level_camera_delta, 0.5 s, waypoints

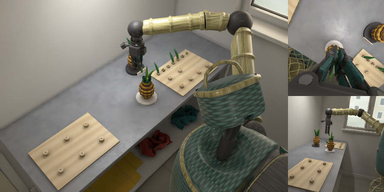R -44 974 1139, -1 100 -1, 41 1 91, 5. Base. Camera 1997, 0 73 68, 100 1 0

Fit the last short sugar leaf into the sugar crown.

R501501502 B500500500
